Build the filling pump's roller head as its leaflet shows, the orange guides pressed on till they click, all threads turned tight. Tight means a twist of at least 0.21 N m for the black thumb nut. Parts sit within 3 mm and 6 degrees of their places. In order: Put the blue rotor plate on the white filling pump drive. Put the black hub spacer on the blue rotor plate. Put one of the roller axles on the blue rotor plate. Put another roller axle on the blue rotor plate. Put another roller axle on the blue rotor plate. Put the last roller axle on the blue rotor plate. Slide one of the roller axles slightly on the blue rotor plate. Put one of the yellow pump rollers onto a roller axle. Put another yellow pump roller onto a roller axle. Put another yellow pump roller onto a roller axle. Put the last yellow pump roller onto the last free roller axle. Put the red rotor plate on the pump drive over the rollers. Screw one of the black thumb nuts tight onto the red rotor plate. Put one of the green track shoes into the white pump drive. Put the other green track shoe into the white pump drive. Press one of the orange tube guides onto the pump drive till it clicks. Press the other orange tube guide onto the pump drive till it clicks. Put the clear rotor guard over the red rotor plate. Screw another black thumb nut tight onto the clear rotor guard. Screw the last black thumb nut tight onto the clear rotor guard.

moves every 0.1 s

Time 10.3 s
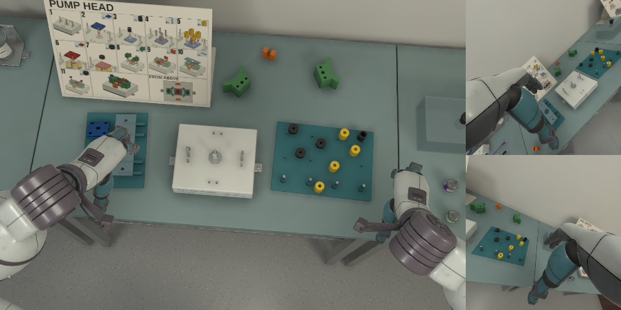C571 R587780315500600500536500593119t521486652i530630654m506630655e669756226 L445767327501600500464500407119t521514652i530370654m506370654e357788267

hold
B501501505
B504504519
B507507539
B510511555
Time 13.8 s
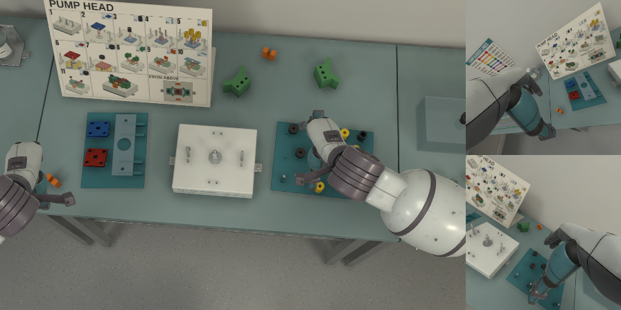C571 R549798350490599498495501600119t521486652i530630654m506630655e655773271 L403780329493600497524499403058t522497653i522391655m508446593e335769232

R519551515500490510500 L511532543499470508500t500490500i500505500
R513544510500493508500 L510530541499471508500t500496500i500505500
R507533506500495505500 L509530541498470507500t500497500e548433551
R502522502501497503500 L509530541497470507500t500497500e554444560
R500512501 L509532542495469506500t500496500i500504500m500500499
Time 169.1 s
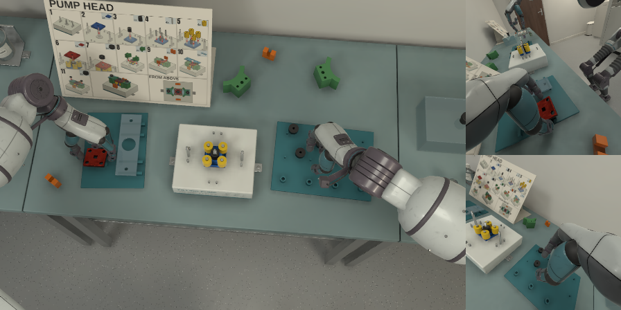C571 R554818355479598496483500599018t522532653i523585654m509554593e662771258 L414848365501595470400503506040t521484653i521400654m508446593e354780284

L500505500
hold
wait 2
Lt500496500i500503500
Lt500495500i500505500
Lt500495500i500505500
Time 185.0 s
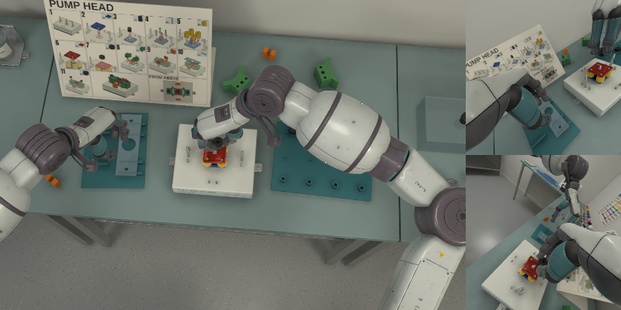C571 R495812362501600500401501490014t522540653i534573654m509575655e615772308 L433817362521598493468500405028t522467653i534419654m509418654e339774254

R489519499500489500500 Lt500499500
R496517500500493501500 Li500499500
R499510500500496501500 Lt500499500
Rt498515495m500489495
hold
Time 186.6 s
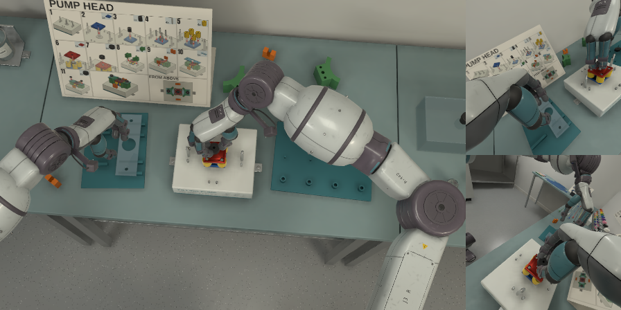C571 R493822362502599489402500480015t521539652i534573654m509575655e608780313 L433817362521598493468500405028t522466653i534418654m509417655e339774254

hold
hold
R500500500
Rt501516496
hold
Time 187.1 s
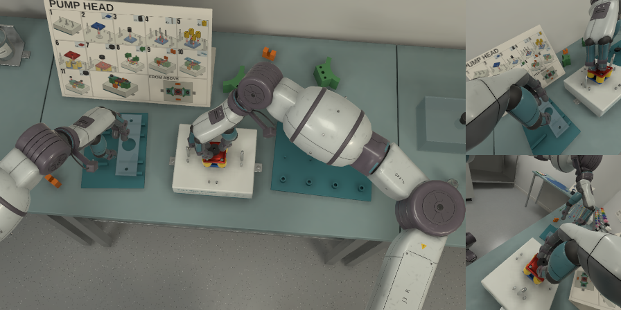C571 R493823362503599489402500480016t520539652i534574654m509575655e608781313 L433817362521598493468500405028t522466653i534418654m509417655e339775254

R500502500
R500505500
R500506500500510499500
R500505501501527497500e519483488
R500505501501541495500e525469482
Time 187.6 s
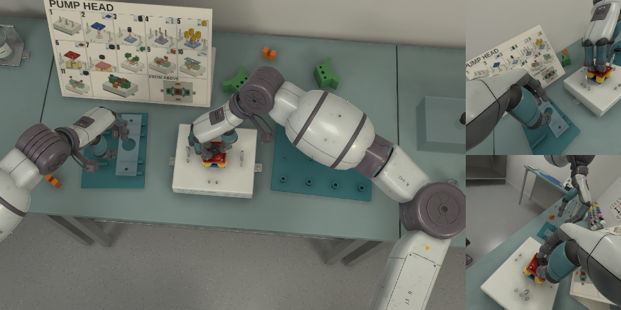C571 R493824362503599489400502496016t521538653i534574654m509574653e611779311 L433817362521598493468500405028t522466653i534418654m509417655e339775254

R501505500501544495500e522461480
R500505500501542496500e514459482
R500505500501540496500e505455484
R500504500501539496500m499491498e496455487
R501505500501539496500e489455489
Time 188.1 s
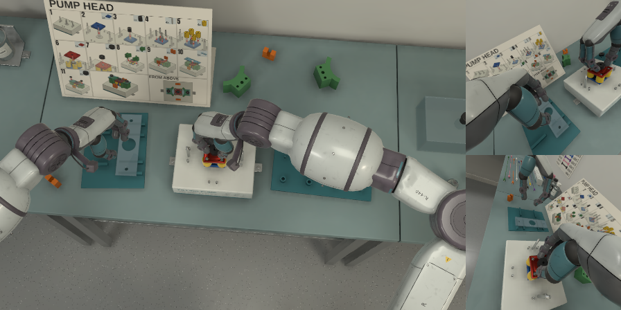C571 R493824362503599488423509563016t521537653i534574654m509573653e615757303 L433817362521598493468500405028t522466653i534418654m509417655e339774254

R501505500501536496500e484463493
R501505500501531496500e486482500
R501505500501521497500t501519495m500492497e491498504
Re495503504
hold
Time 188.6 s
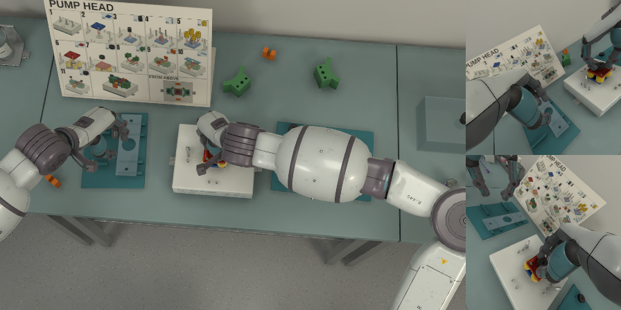C571 R493824362502599489457510590016t521537653i534574654m509573654e611748302 L433817362521598493468500405028t522466653i534418654m509417655e339775254

hold
R499501502505500500500t500517495m500493498
R497498503510500502500t500508498i499498499m500497499
R490498504509500502500t500501500i500501500m500501500
R482498507t500501500
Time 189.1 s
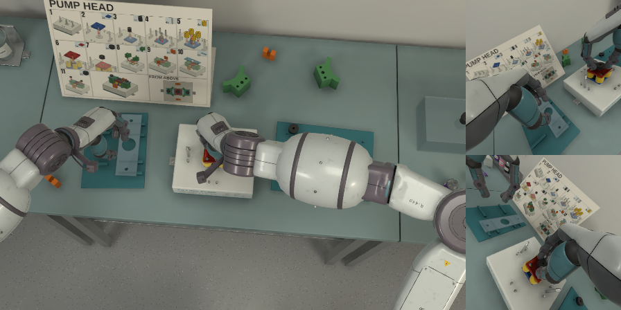C571 R492823363500600499458501591020t520533654i533573653m509572654e611748301 L433817362521598493468500405028t522466653i534418654m509417655e339775254

R479500513t501503499i501503500m500502500
R483501518t502506499m500502500e482499509
R492501521t500509498i500503500m500503500
R502500522t497505498i500506501m500507500
R512500517t496499498i500509501m500511500
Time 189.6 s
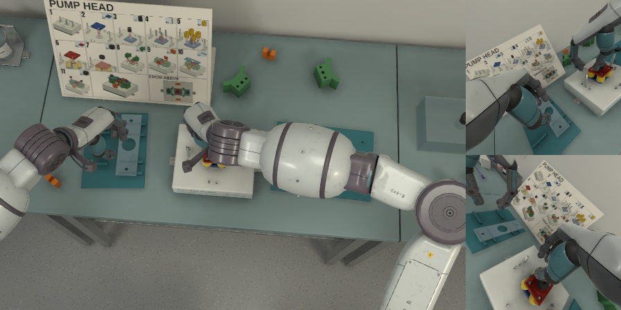C571 R485823370501600499458501591023t524533654i534578654m509577654e604748306 L432817362521598493468500405028t522466653i534418654m509417655e339774254

R517500511i500508501
R519500502t496494500m500506501
R518501494t496492500
R514501487t497491501e515496490
R507501482t499489502i500501500
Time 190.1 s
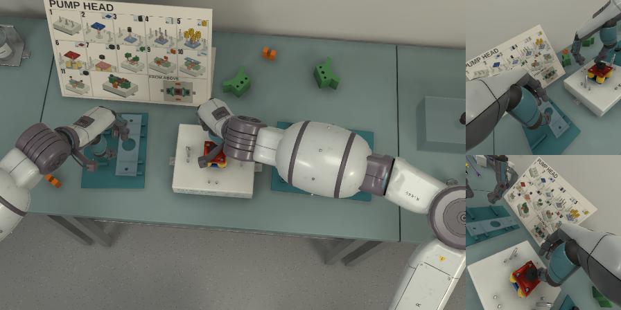C571 R493823372500600500458500591031t519535651i534585655m509586655e611750303 L433817362521598493468500405028t522466653i534418654m509417655e339775254

R498500480t501490502
R490501482t503493502
R483500490t504496501
R481501498t504500501
R483500507t504503500
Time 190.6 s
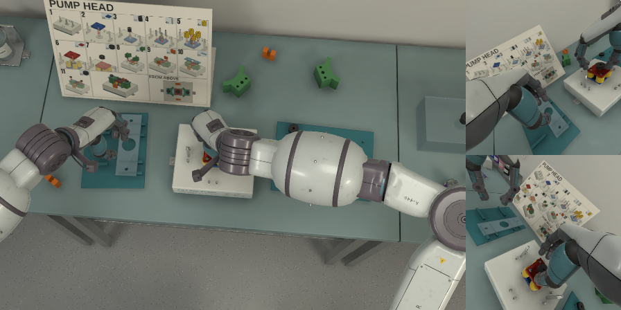C571 R489823365500600500458500591045t520521654i534586655m509586655e609748303 L433817362521598493468500405028t522466653i534418654m509417655e339775254

R487501513t503505500
R494500517t501508499e489499505
R502500519t499510499
R511499517t496511499
R517501513t492510499
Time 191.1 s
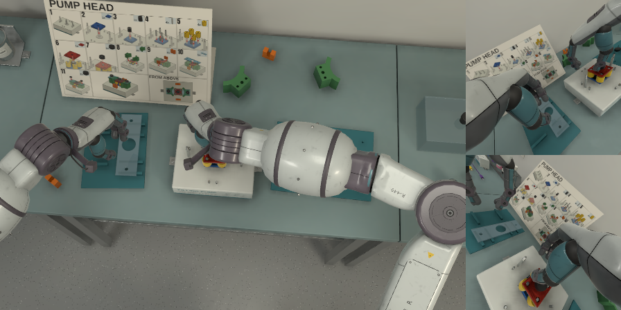C571 R486823371500600499458501591038t531528654i534586655m509586655e604749305 L432817362521598493468500405028t522466653i534418654m509417655e339775254

R522501505
R522501496t489500499
R516501487t492495500
R507500482t495492501e511496492
R497500482t499493501e504493495
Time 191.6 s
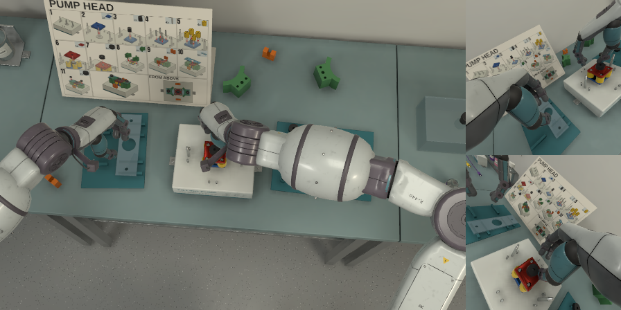C571 R495824369500600500458500591032t516534652i534586655m509586655e612750302 L433817362521598493468500405028t522466653i534418654m509417655e339775254

R490500484t502493501
R484501490t505494501
R480500496t508497501
R481500506t509502501
R485500513t508506500
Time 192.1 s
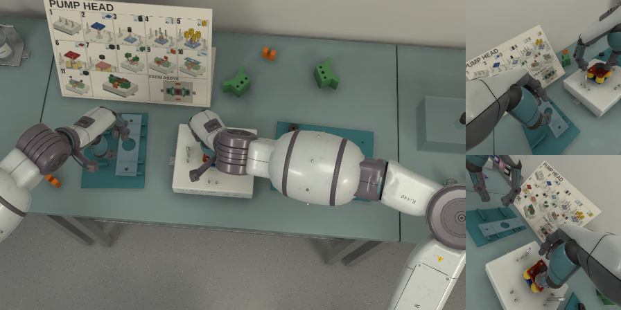C571 R489823365500600500457500590045t517521654i534586655m509586655e607748304 L433817362521598493468500405028t522466653i534418654m509417655e339774254

R493501519t505510499e489501506
R502501521t502511499
R511500518t499510499
R517500512t495507499
R520500503t493503499
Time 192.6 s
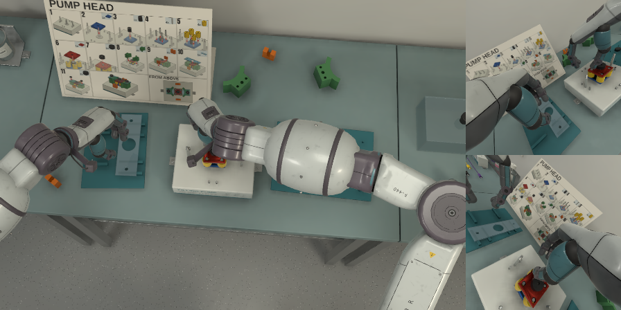C571 R488824373500600499458501591031t528535653i534586655m509586655e606749305 L433817362521598493468500405028t522466653i534418654m509417655e339774254

R520501495t492498500
R515501487t493494501e514498491
R509501483t495490502e512495491
R503501487t498488502
Rt501489502
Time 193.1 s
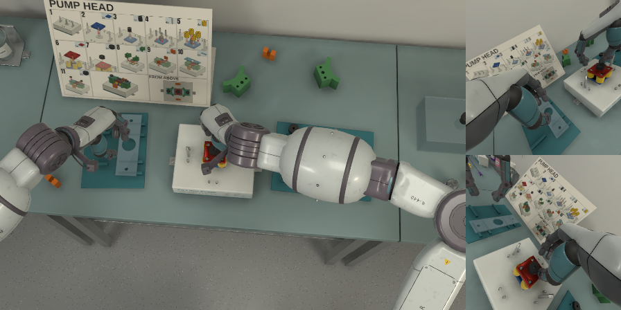C571 R495824368500600500458500591033t516533652i534586655m509586655e613749301 L433817362521598493468500405028t522466653i534418654m509417655e339774254

Rt503492501
Rt504495501
Rt504498500
R497500497t504500500
R492500491t504502500
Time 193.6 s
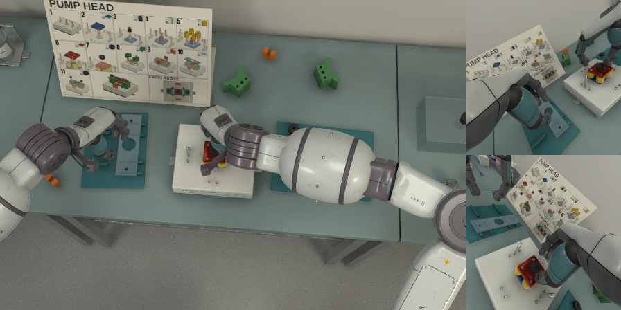C571 R494824368500600500458500591042t520524654i534586655m509586655e612749301 L433817362521598493468500405028t522466653i534418654m509417655e339774254

R487500489t504503500
R482500493t504504500
R481500501t504506500
R483500510t503507499
R490500516t502509499e486498506
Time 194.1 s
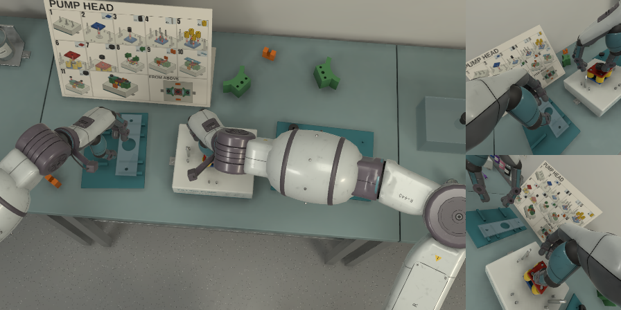C571 R488824365500600500457500590043t523523654i534586655m509586655e607749304 L433817362521598493468500405028t522466653i534418654m509417655e339774254

R498500520t500510499e492500504
R506500519t498509499
R514501515t495506499
R519501507t494502499
R520500499t495498500
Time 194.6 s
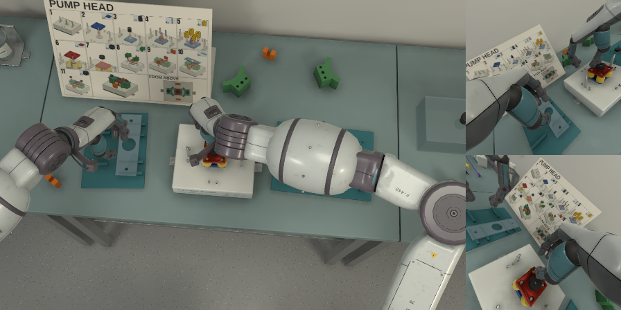C571 R490824373500600499458501591029t524537652i534586655m509586655e607750305 L433817362521598493468500405028t522466653i534418654m509417655e339774254

R516500490t495495500
R511501484t496492501e513496491
R503501481t498490502
R494501481t501489502
R486500486t503491502
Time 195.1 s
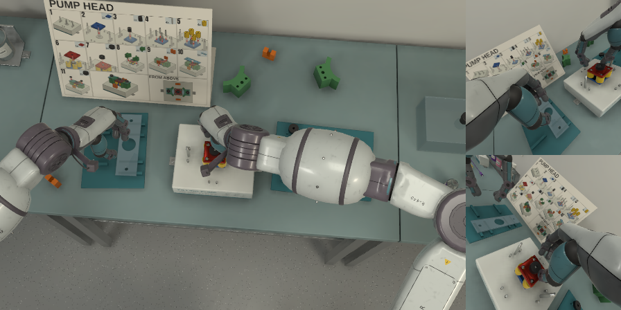C571 R494824367500600500458500591036t515530653i534586655m509586655e612749301 L433817362521598493468500405028t522466653i534418654m509417655e339774254

R481500493t506495501
R480500501t507499501
R482501509t507503500e483498508
R489501516t506507500
R497500520t503510499
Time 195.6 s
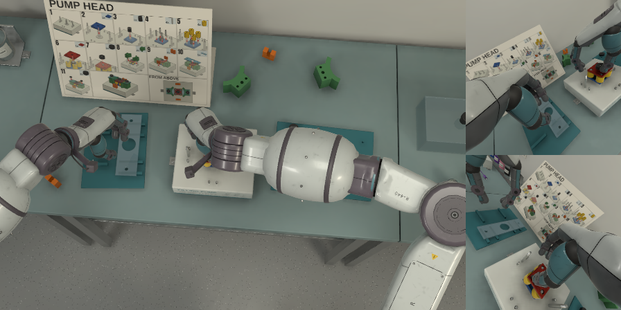C571 R486824367500600499458501591046t524520654i534586655m509586655e605748305 L433817362521598493468500405028t522466653i534418654m509417655e339775254

R506500519t500511499
R514500515t496510498
R519500508t492506499
R521500499t490501500e517499491
R518501491t491496501
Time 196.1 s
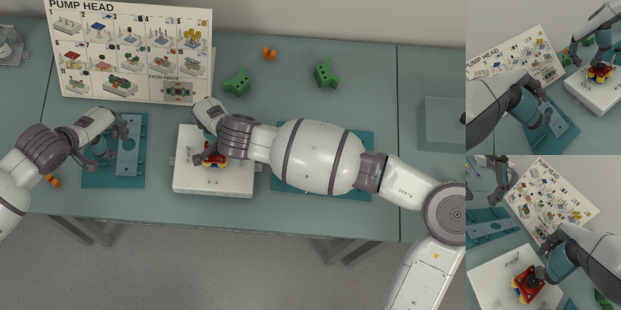C571 R491824373500600499458501591029t524537652i534586655m509586655e609750304 L433817362521598493468500405028t522466653i534418654m509417655e339775254

R511501484t494493501
R502501481t497491501
R494500482t500491501
R492500483t504491502
R496500484t506495501e501495497
